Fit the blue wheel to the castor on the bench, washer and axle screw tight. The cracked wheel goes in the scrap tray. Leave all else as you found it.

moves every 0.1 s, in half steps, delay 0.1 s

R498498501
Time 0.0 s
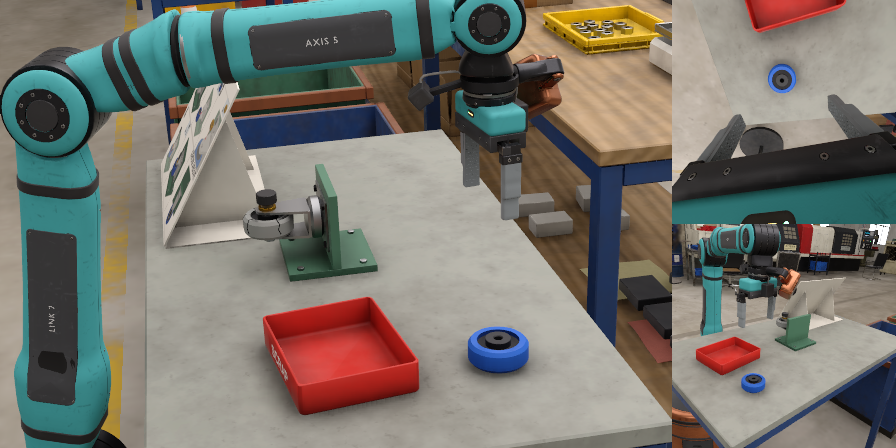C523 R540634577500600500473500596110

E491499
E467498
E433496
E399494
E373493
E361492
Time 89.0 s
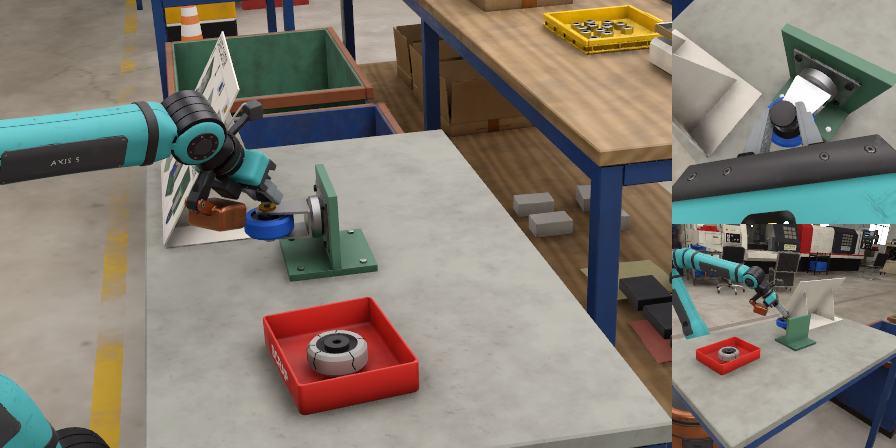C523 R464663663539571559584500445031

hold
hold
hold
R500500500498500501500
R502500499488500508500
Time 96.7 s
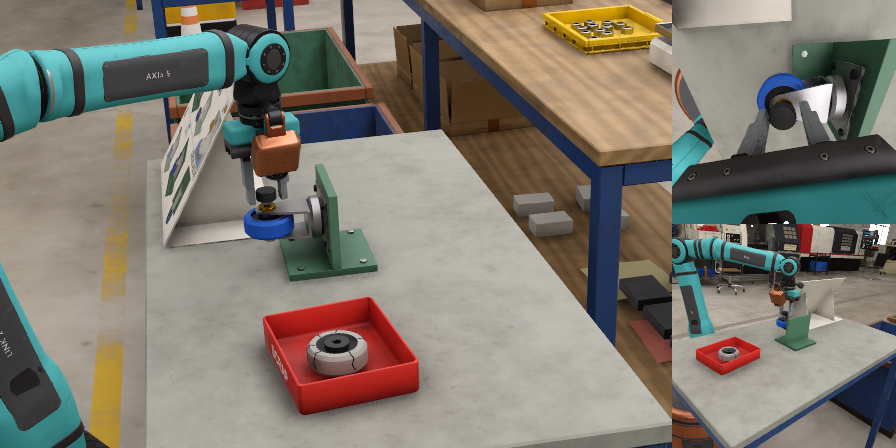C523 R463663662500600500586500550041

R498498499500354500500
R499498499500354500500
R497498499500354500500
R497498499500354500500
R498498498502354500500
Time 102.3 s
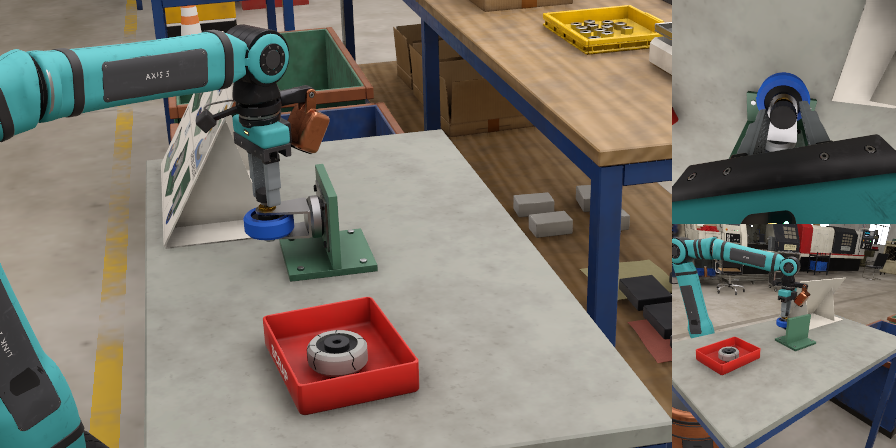C523 R463664662500600500435500576041

R498498499502400501500
R499498498501444502500
hold
R497498499500496500460
hold
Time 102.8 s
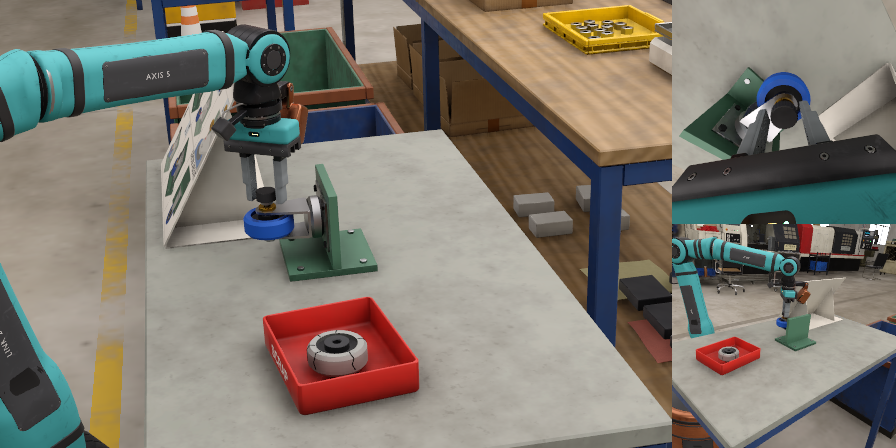C523 R463664662500600500408500540032

hold
hold
R499498498500508500500
R499498498500546500500
R499498498500590500500
R499498498500626500500
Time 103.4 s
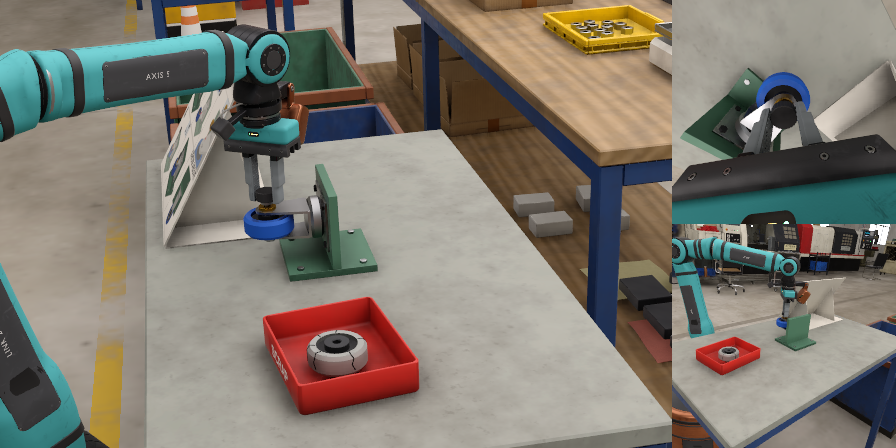C523 R463664662499600500414500551031

R499498498500640500500
R499498499499646499500
R498498499498646499500
R498498499500646500500
R498498500500646500500
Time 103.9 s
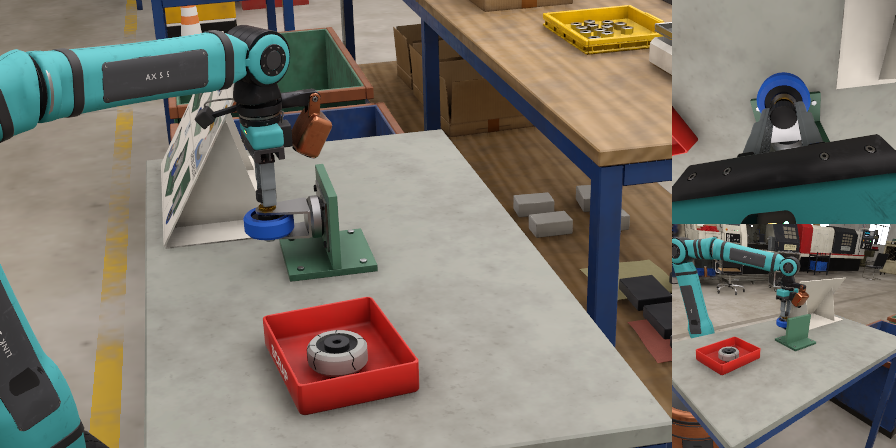C523 R463664662500600500495500600031

R498498500500646500500
R498498501500646500500
R498498501500646500500
R498498501500646500500
R499498502500646500500
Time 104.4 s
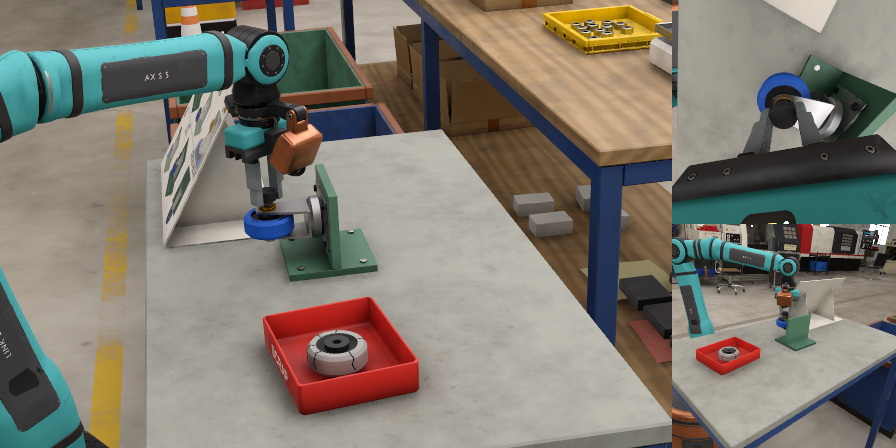C523 R463664662500600500588500547031

R499498502500646500500
R499498502500646500500
R500498502500640500500
R500498502500602500500
hold
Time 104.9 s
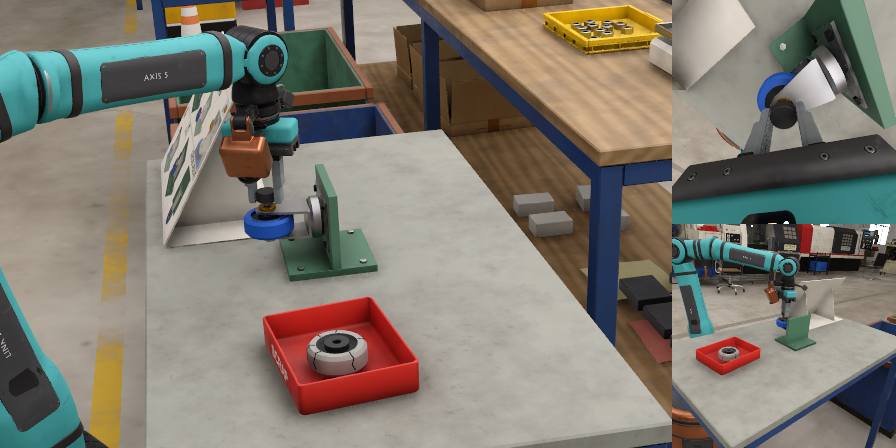C523 R463664662500600500591500459031

hold
hold
hold
hold
R501498502500500500510
hold
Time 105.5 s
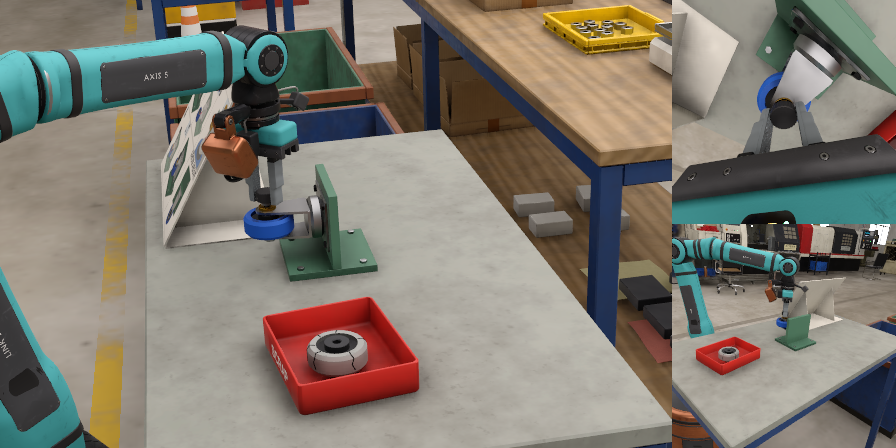C523 R463664662500600500584500445031

hold
hold
R497498499500474500500
R497498499500430500500
R497498499500388500500
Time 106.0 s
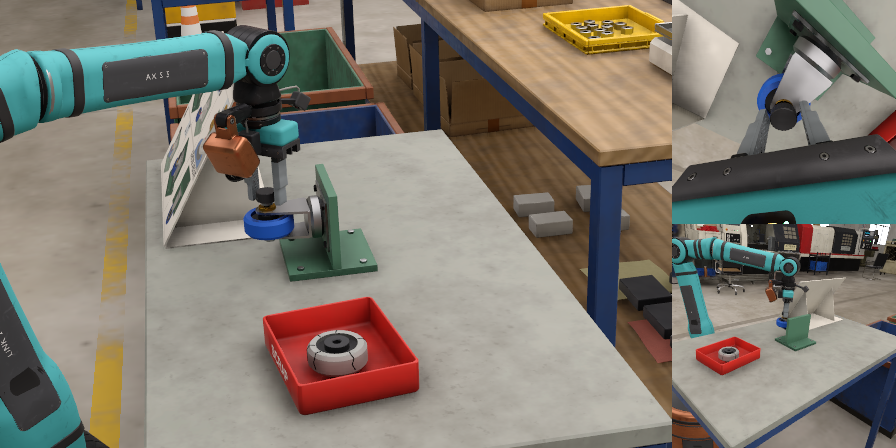C523 R463664662500600500587500450041

R497498499500364500500
R498498499500356500500
R498498498500354500500
R498498500500354500500
R498498499500354500500
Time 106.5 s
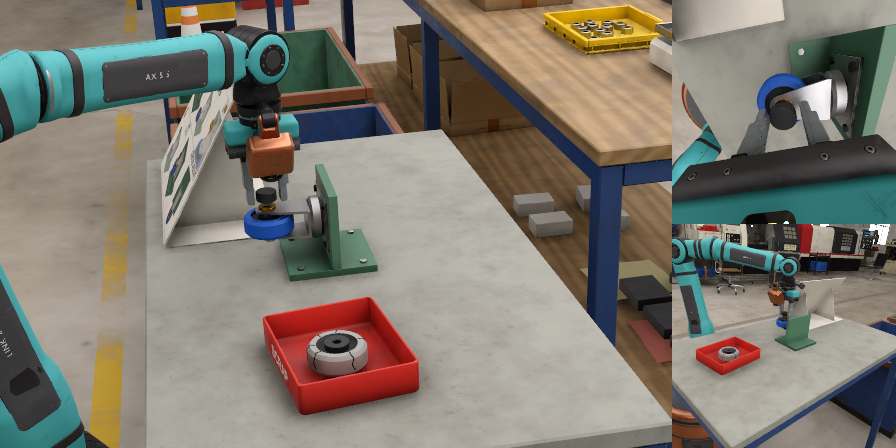C523 R463664662500600500591500541041

R498498499500354500500
R499498499500354500500
R497498500502354499500
R497498499502354499500
R498498498502354500500
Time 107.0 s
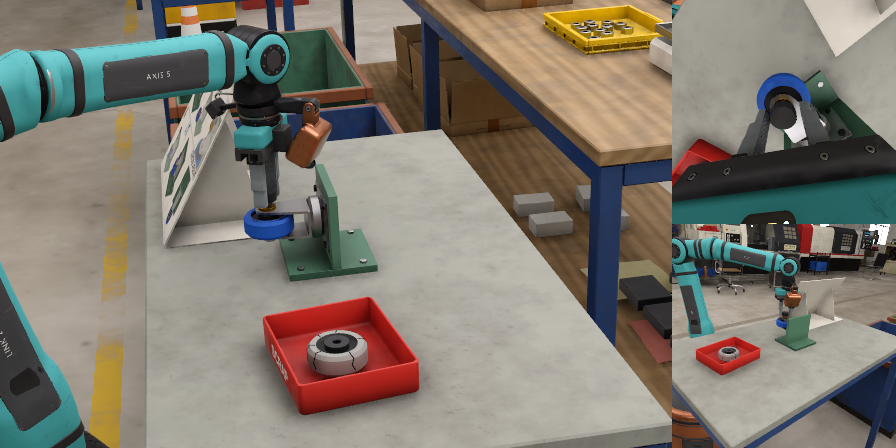C523 R463664662500600500511500599041

R498498498500354500500
R498498500500354500500
R498498499500354500500
R498498499500378500500
R499498499500422500500
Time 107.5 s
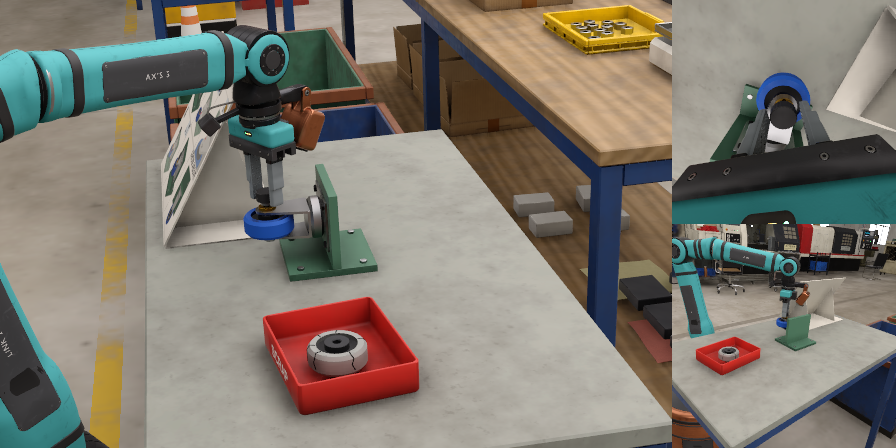C523 R463664662500600500421500561041

hold
hold
R499498498500500500460
hold
hold
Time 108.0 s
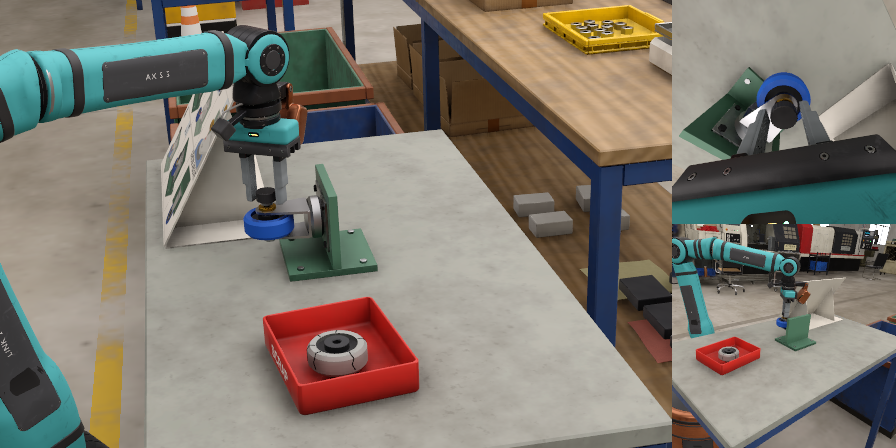C523 R463664662500600500409500540031

hold
R500498500500524500500
R500498500500568500500
R500498500500610500500
R499498498500636500500
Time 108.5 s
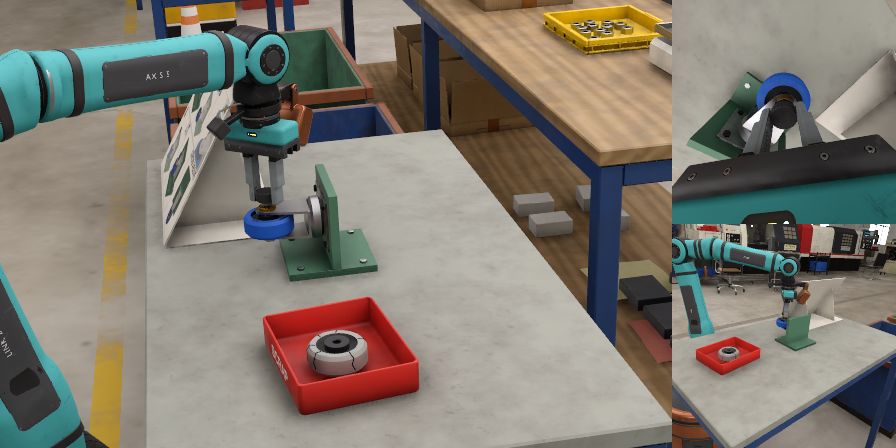C523 R463664662500600500423500564031

R499498498502646499500
R498498499501648498500
R498498499500648500500
R498498499500646500500
R498498500500646500500
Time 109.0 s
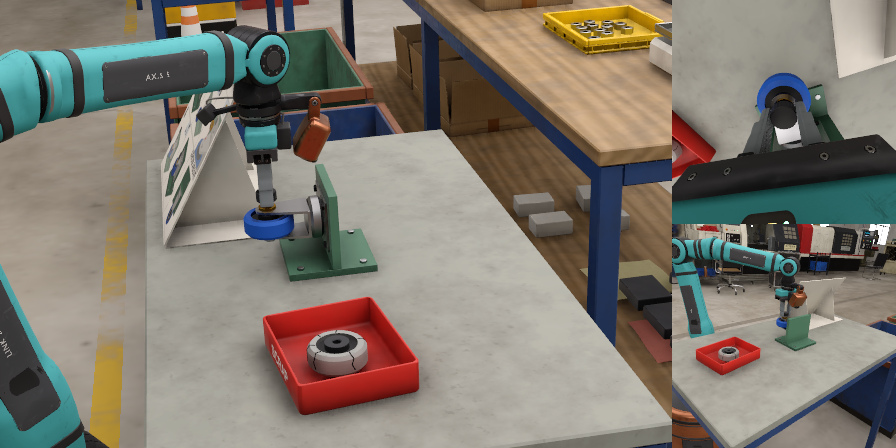C523 R463664662500600500516500599031

R498498500500646500500
R498498501500646500500
R498498501500646500500
R499498501500646500500
R499498502500646500500
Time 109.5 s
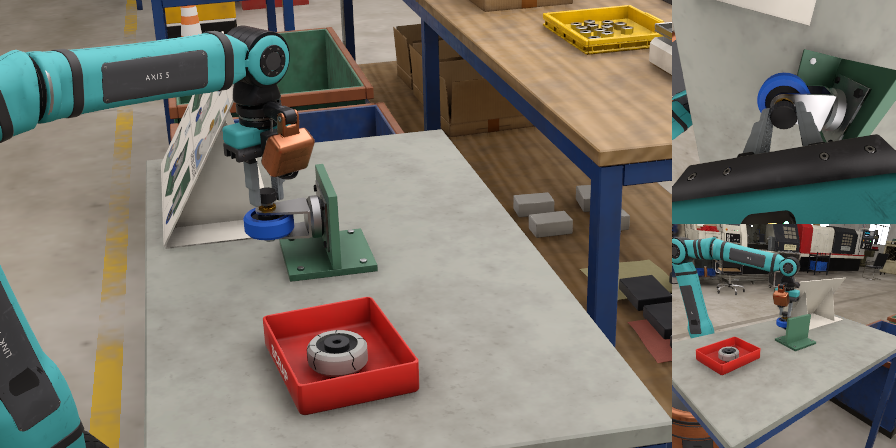C523 R463664662500600500593500538031

R499498502500646500500
R500498502500646500500
R500498502500622500500
R500498502500578500500
hold
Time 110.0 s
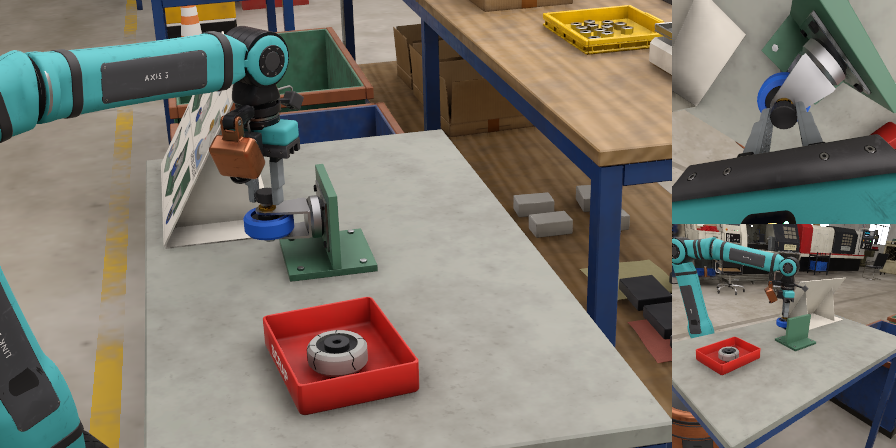C523 R463664662500600500586500449031

hold
hold
hold
R501498502500500500510
hold
hold
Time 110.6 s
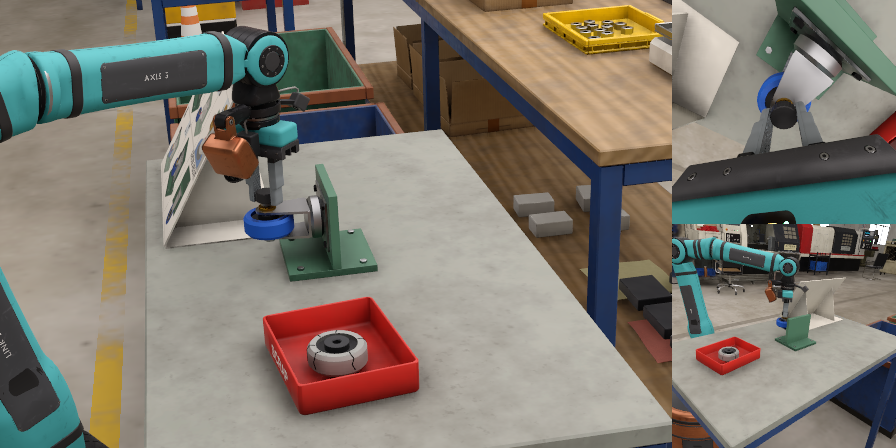C523 R463664662500600500584500445041

R497498499
R496498498500492500500
R496498498500454500500
R497498499500408500500
R497498499500374500500
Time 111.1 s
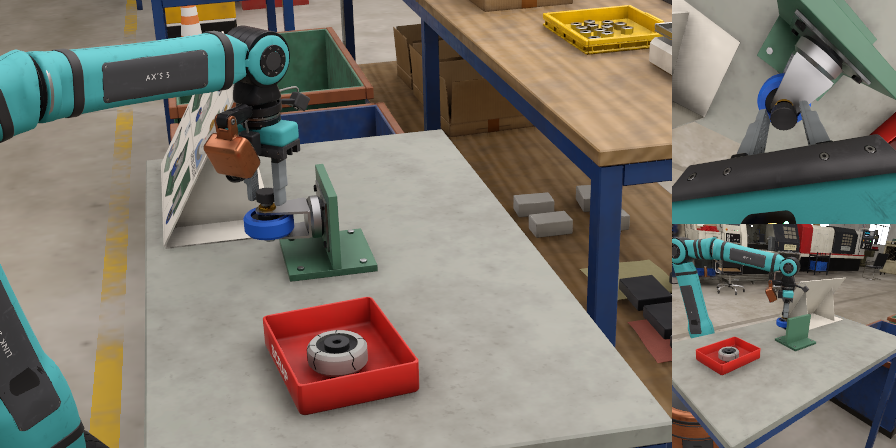C523 R463664662500600500590500455041

R498498501500358500500
R498498498500354498500
R498498500500354498500
R498498498500354498500
R498498499500354500500
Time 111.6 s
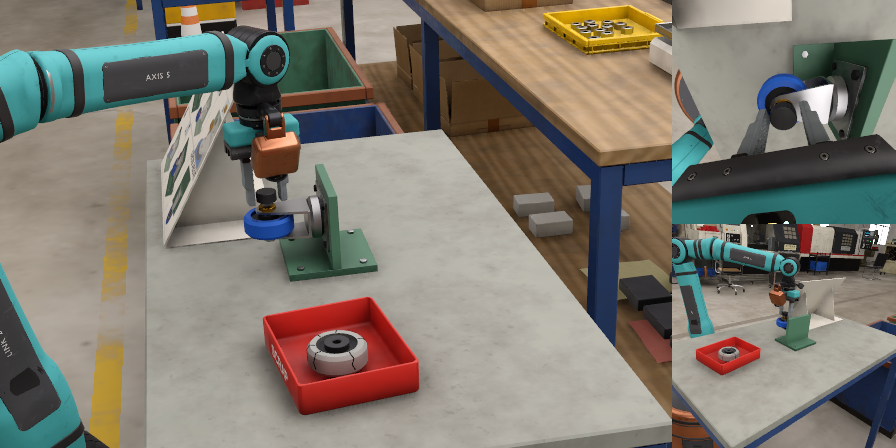C523 R463664662500600500586500550041

R498498499500354500500
R499498499500354500500
R499498498500354500500
R497498499500354500500
R498498500502354500500
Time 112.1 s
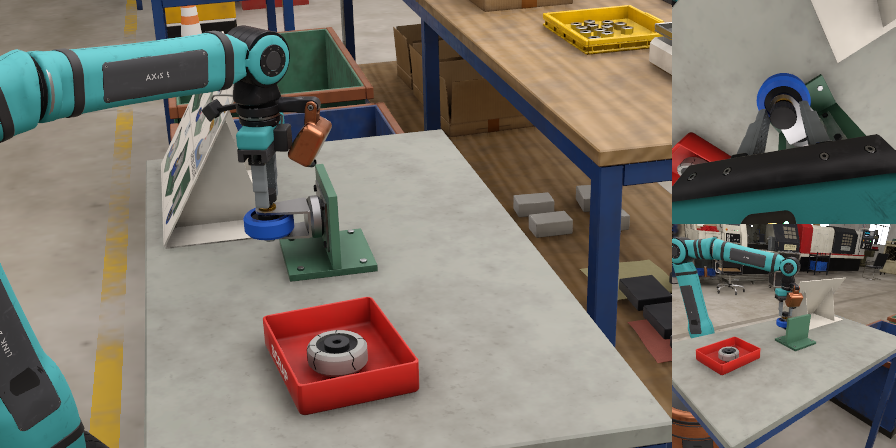C523 R463664662500600500501500600041

R498498500502354500500
R498498499502354501500
R498498499500362500500
R498498499500400500500
R499498498500444500500
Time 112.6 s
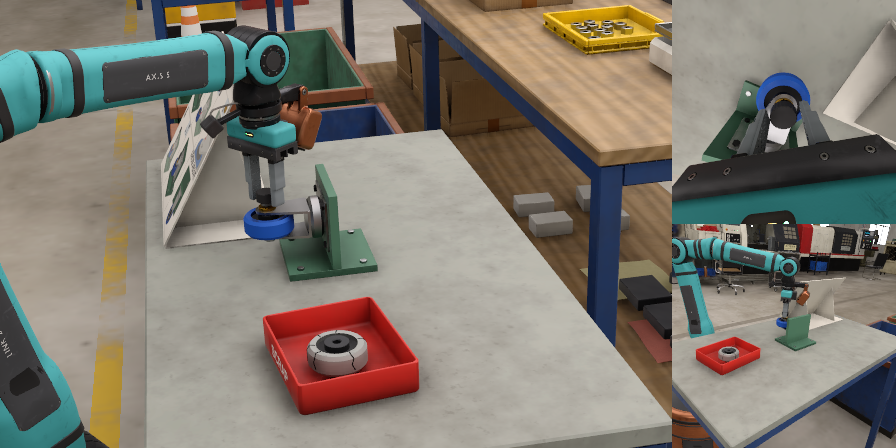C523 R463664662500600500416500554041

hold
R499498498500496500460
hold
hold
hold
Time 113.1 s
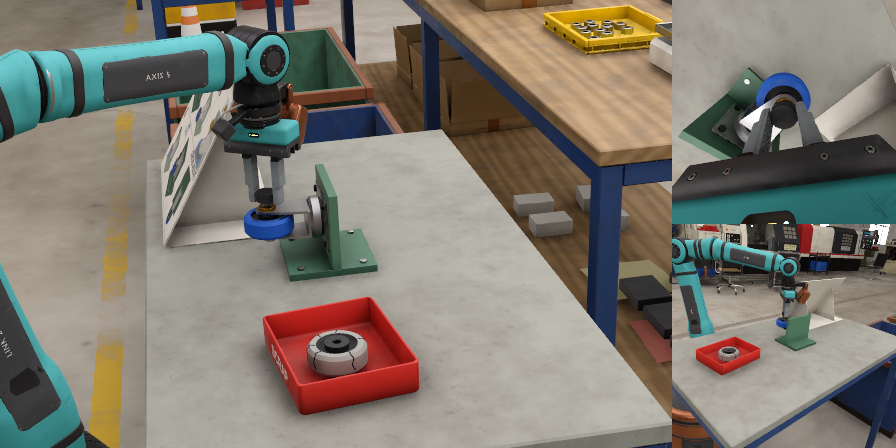C523 R463664662500600500409500540031

R499498498500508500500
R499498498500546500500
R499498498500590500500
R499498498500626500500
R499498498500642500500
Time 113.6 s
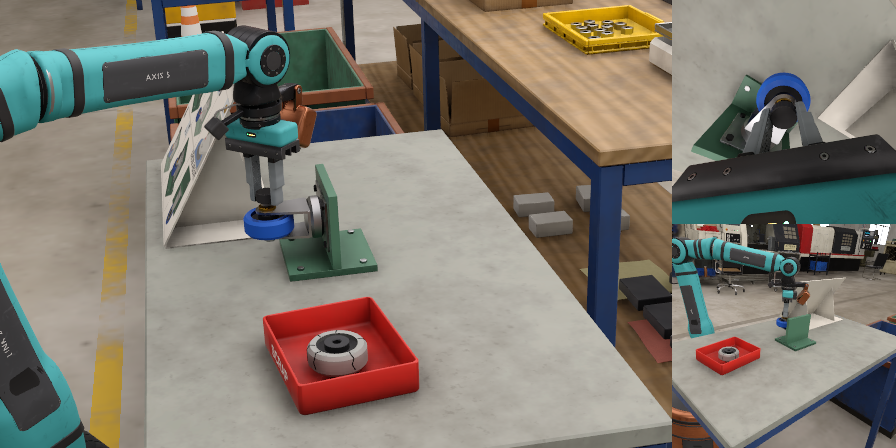C523 R463664662500600500430500571031

R499498499500646500500
R498498499500646500500
R498498499500646500500
R498498500500646500500
R498498500500646500500
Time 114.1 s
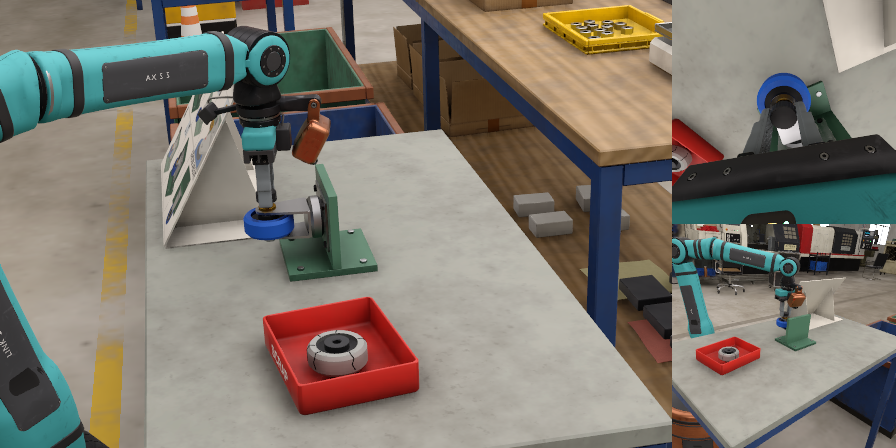C523 R463664662500600500525500597031

R498498501500646500500
R498500501500646500500
R498500501500646500500
R499500502500646500500
R499498502500646500500
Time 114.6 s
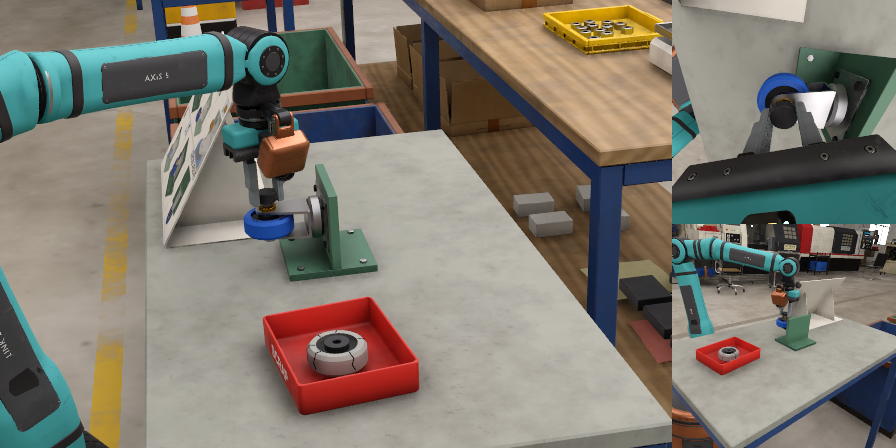C523 R463664662500600500596500528031

R499500502500648500500
R500498502500640500500
R500498502500602500500
hold
hold
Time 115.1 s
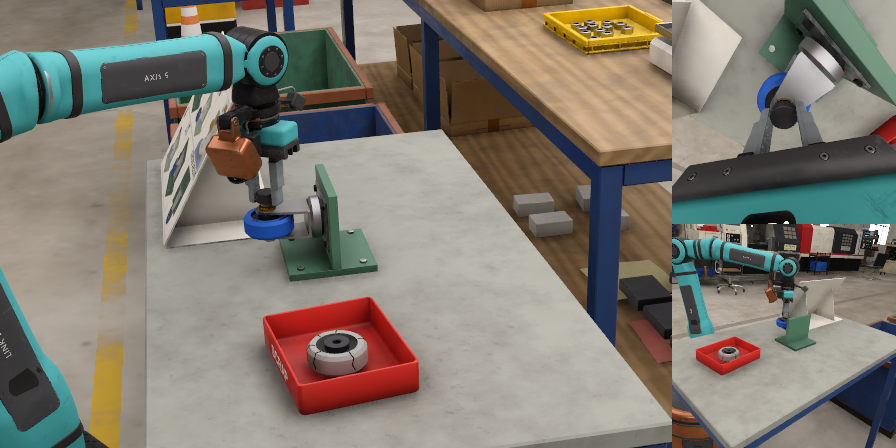C523 R463664662500600500585500447031

hold
hold
hold
R501498502500500500510
hold
hold
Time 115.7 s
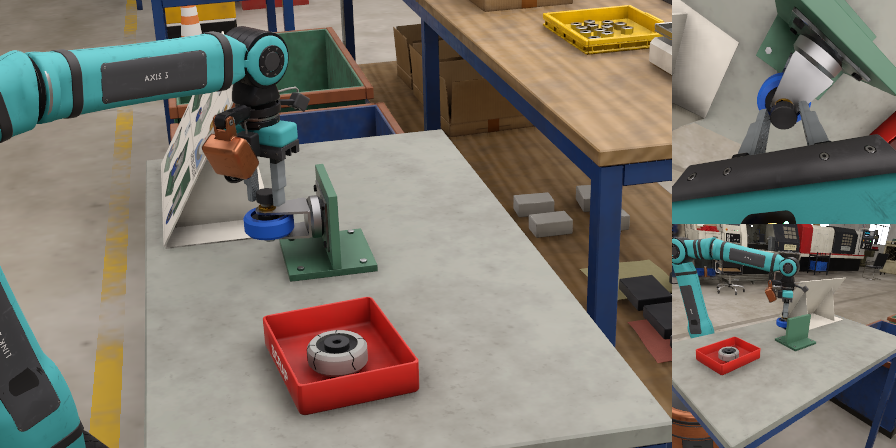C523 R463664662500600500584500445041

R497498499
R496498498500474500500
R497498499500430500500
R497498499500388500500
R497498499500364500500
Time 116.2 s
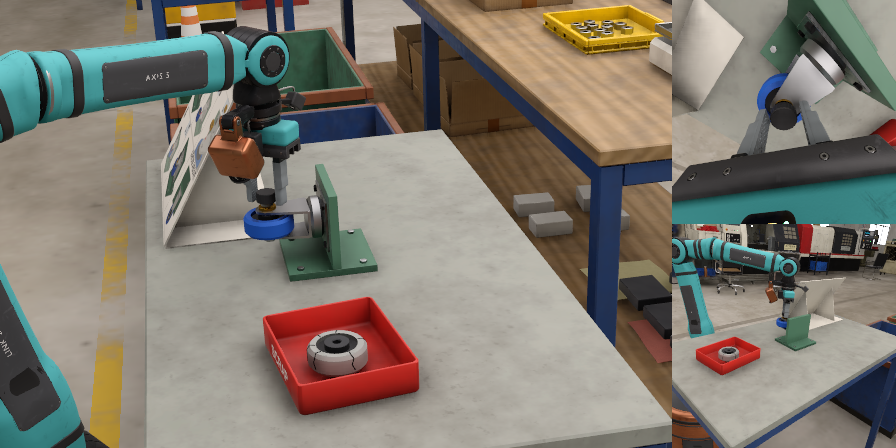C523 R463664662500600500596500472041

R498498499500356500500
R498498498500354500500
R498498500500354500500
R498498499500354500500
R498498499501354498500
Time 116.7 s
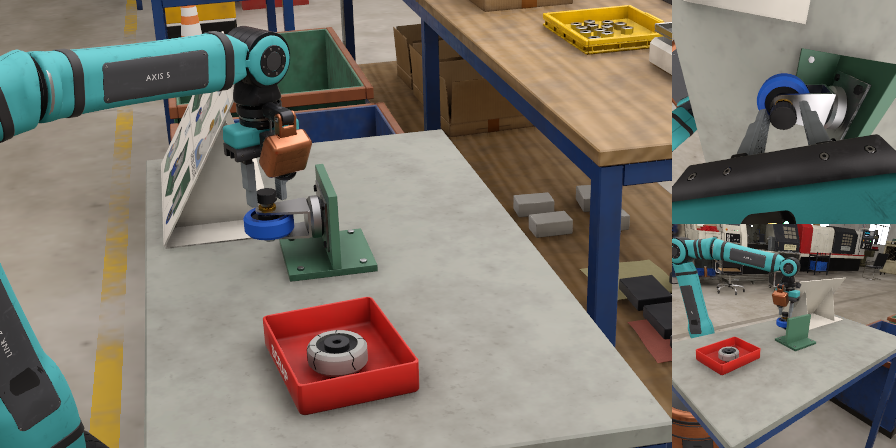C523 R463664662500600500574500567041

R499498499501354499500
R499498498502354499500
R497498499500354500500
R498498500500354500500
R498498500500354500500
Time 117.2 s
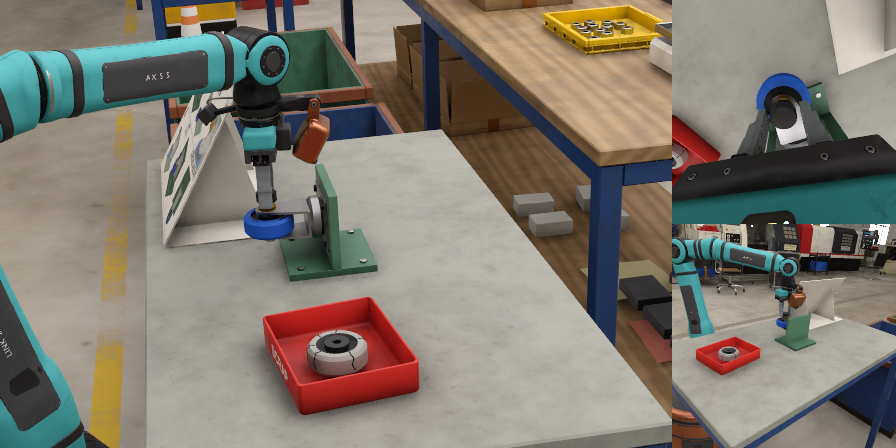C523 R463664662500600500481500598041

R498498500500354500500
R499498497500354500500
R498498499500380500500
R499498499501422501500
hold
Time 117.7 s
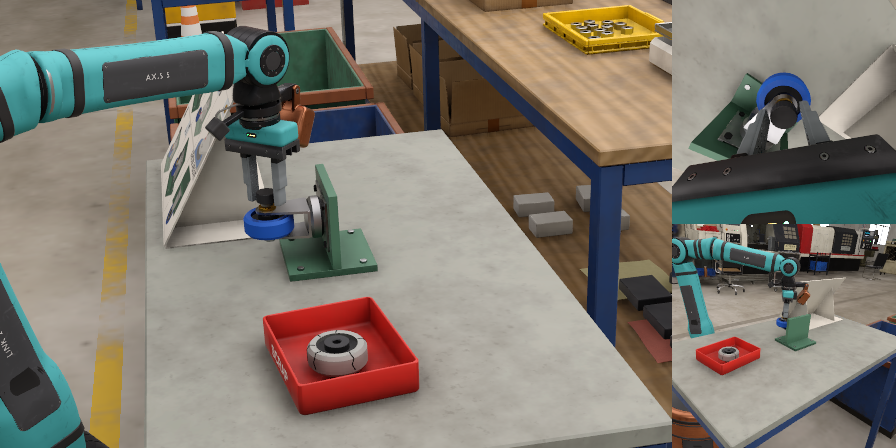C523 R463664662500600500411500545041

hold
R497498499500500500460
hold
hold
hold
R499498498499524498500
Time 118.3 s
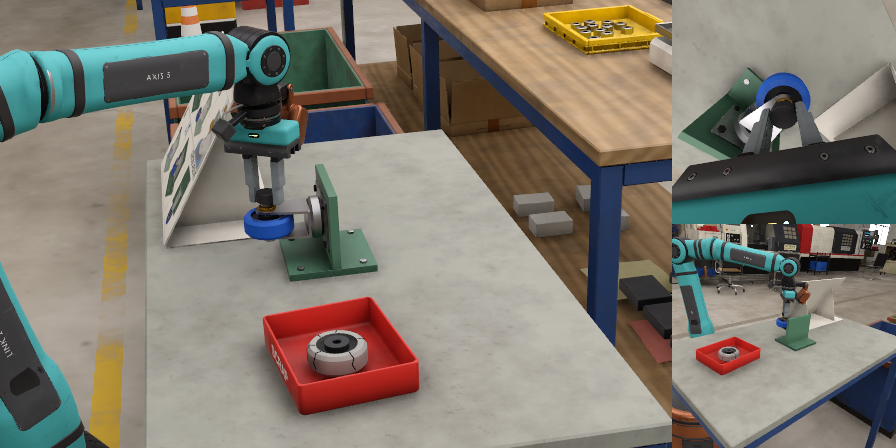C523 R463664662499600500409499541031

R499498498499568498500
R499500498499610498500
R499500498499636498500
R499500498499644498500
R498500499498646499500
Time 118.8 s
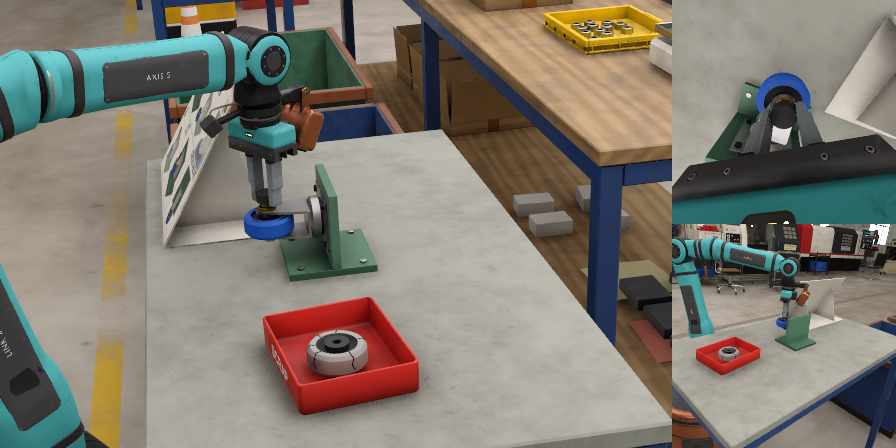C523 R463664662499600500446499584031

R498500499498646499500
R498500499498646499500
R498500500498646500500
R498500500498646500500
R498500501498646501500
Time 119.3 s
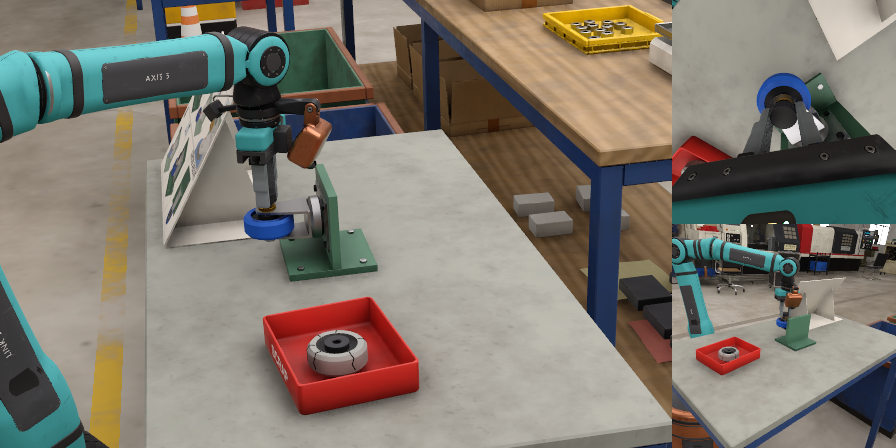C523 R463664662500600501545499589031

R498500501498646501500
R499500501499646501500
R499500502499646502500
R499500502499646502500
R500500502500646502500
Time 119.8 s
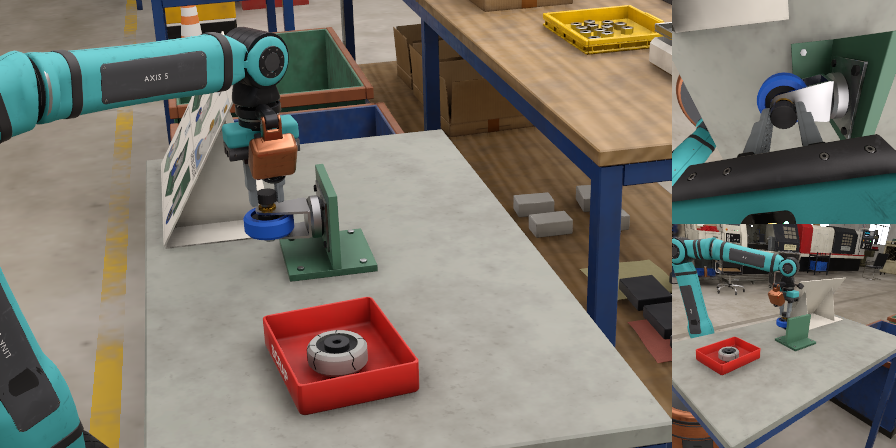C523 R463664662501600500600499508031

R500500502500622502500
R500500502500578502500
hold
hold
hold
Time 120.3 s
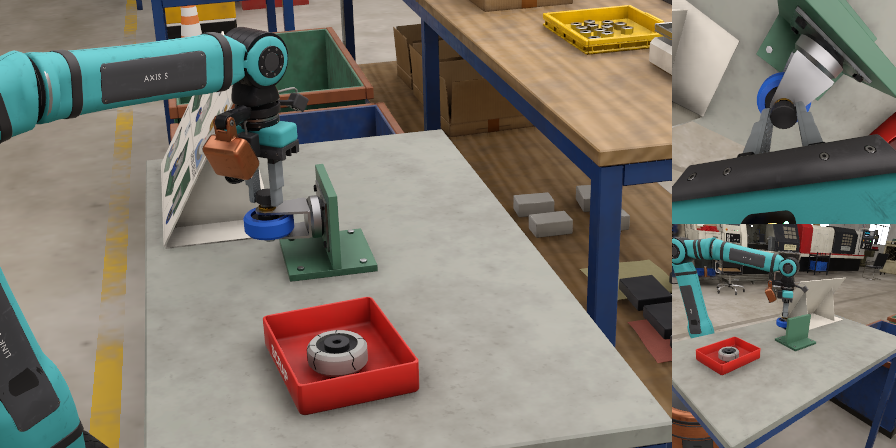C523 R463664662500600500584500446031

hold
R501498502500500500510
hold
hold
hold
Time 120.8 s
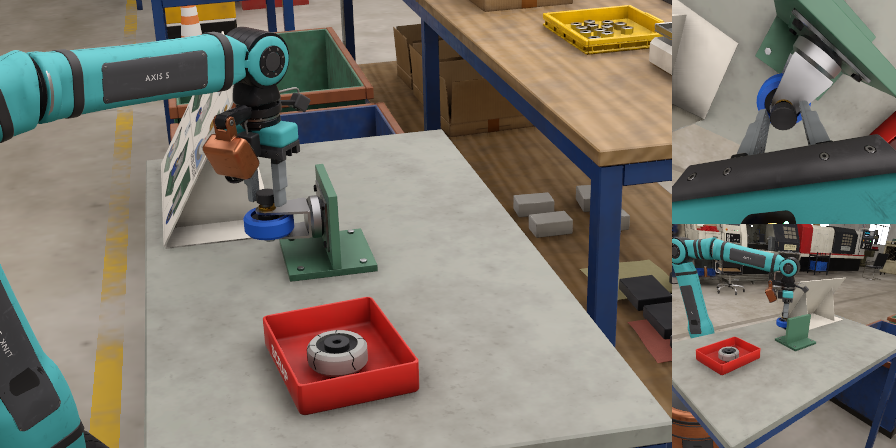C523 R463664662500600500584500445041

R497498499500492500500
R497498499500454500500
R497498499500408500500
R497498499500372500500
R497498499500358500500
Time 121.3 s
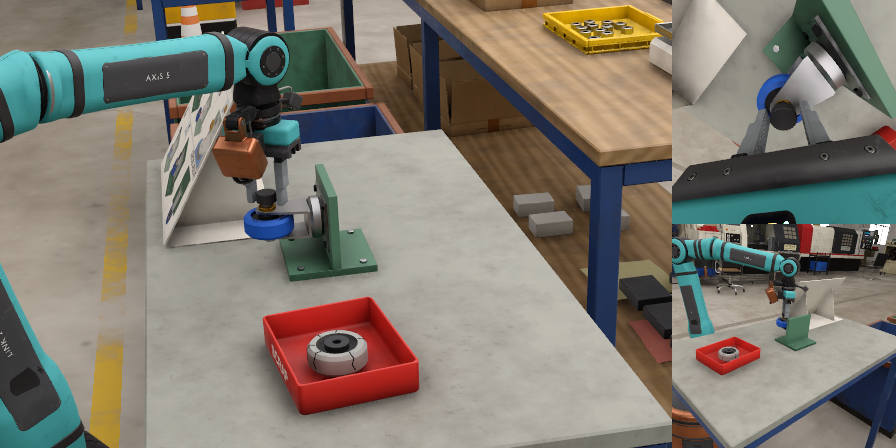C523 R463664662500600500598500481041

R498498498500356500500
R498498500500354500500
R498498500500354500500
R498498499500354500500
R498498499500354500500
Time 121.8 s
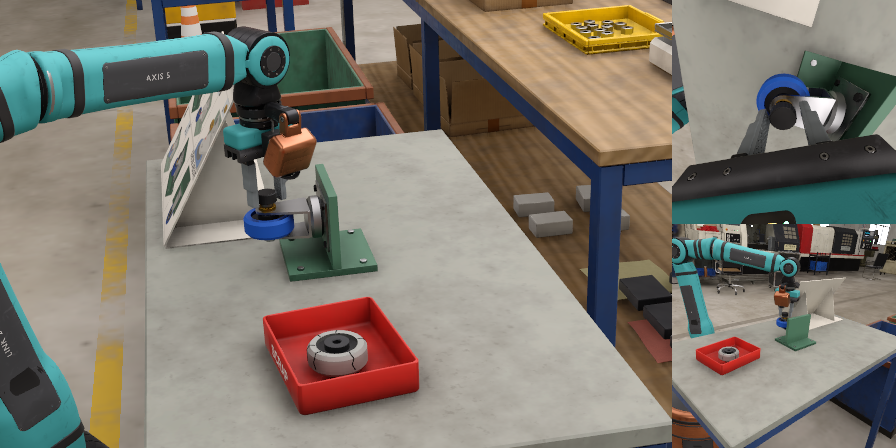C523 R463664662500600500567500574041

R499498499500354500500
R497498499502354499500
R497498499502354499500
R498498498502354500500
R498498498500354500500
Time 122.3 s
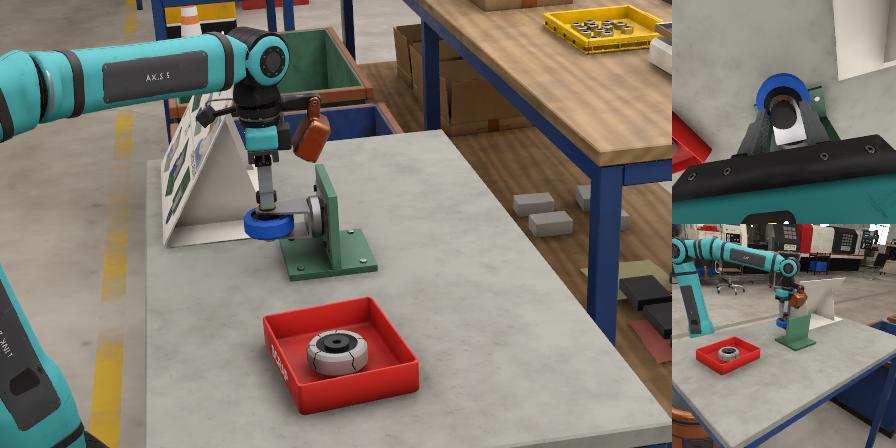C523 R463664662500600500471500596041

R498498499500354500500
R498498499500362500500
R498498499500400500500
R499498498500444500500
hold
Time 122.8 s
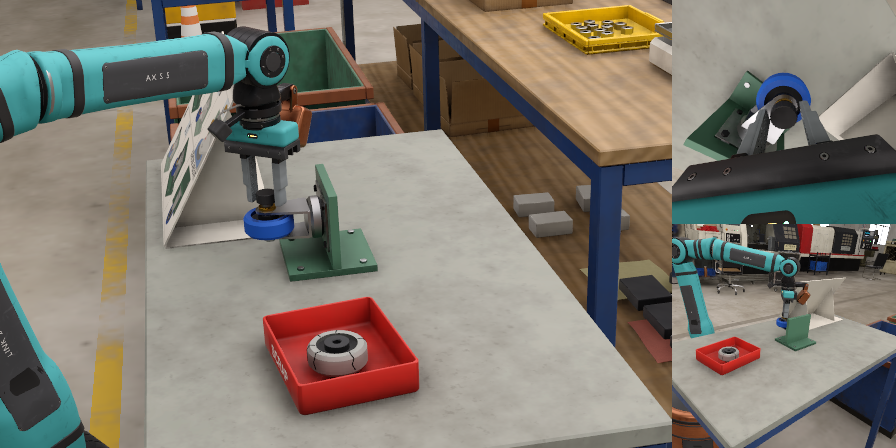C523 R463664662500600500409500542041

R498498501500496500460
hold
hold
hold
R499498498500508500500
R499498498500546500500
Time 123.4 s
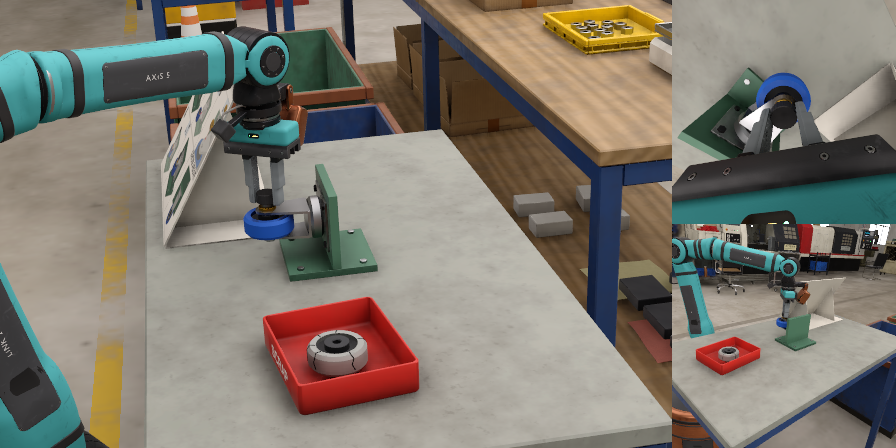C523 R463664662500600500409500541031

R499500498500590500500
R499500498500626500500
R499500498500642500500
R499500499500646500500
R498500499500646500500
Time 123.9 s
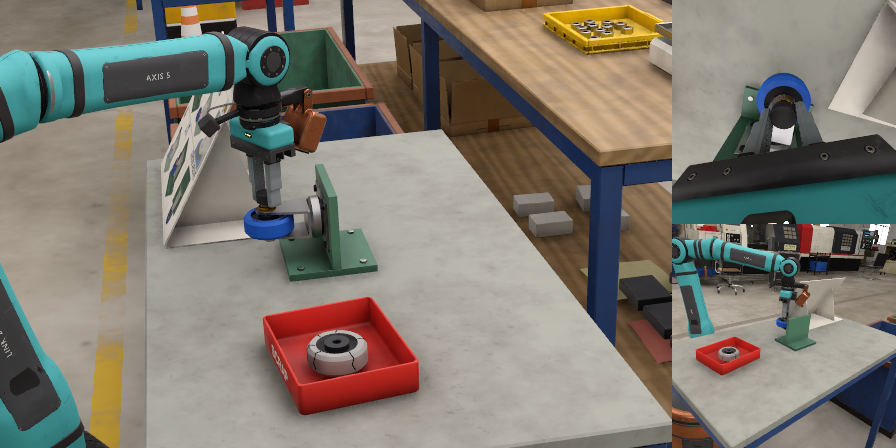C523 R463664662500600500455500589031

R498500499500646500500
R498500500500646500500
R498500500500646498500
R498500501499646498500
R498500501500646500500
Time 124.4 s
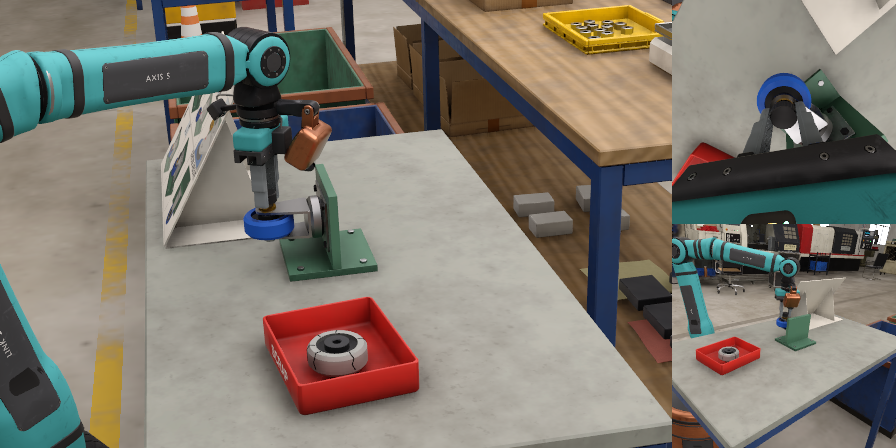C523 R463664662500600500554500584031

R498500501500646500500
R499500502500646500500
R499500502500646500500
R499500502500646500500
R500500502500638500500
